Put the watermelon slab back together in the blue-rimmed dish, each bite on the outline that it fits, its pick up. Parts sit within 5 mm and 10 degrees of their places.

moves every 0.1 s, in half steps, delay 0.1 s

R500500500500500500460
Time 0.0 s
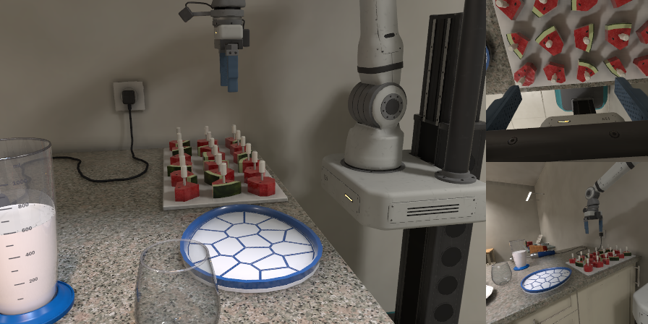C516 R492527491501600501484499599110e575441521

R490500501500500500460
R474502505500500500460
R449506510500492500460
R423512516500482500460
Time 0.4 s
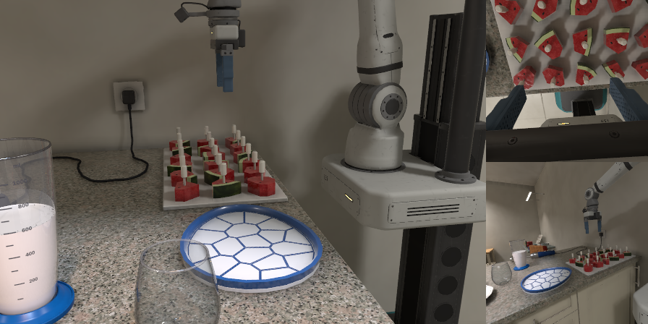C516 R487527492501600501482500598089e571442520

R412530519500476500460
R412548519500472500460
R425568515500468502460
R443584511500468502466
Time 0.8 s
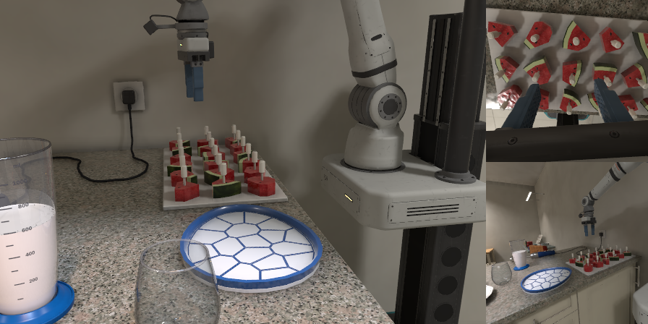C516 R469537495501600500462500593053e553446517

R463592509500470502500
R480590504500476500500
R490572503500484500500
R496548500
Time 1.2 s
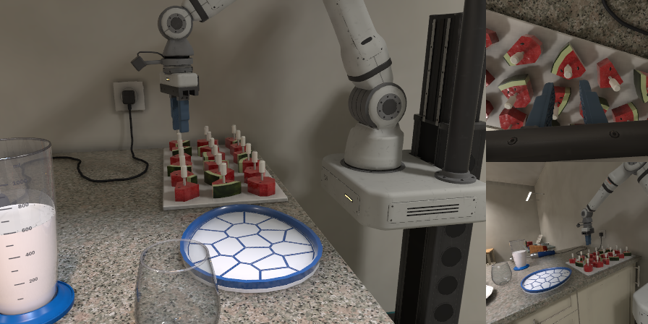C516 R464555497502600500447500585028e542451515

R500524500
R502508500
hold
hold
